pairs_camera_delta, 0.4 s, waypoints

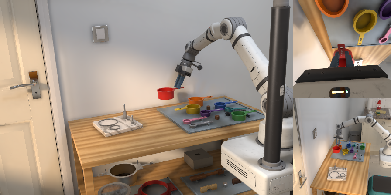R 176 -65 1740, -36 93 11, 34 24 -91, 19. Base. Camera 571, -6 -96 -27

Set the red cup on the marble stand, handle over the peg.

position x=-119 y=-21 z=-68 rotation rx=-0.4 ry=-2.6 rz=-0.6 grip=-9 | base forward=+0 left=+0 turn_left=+0.0
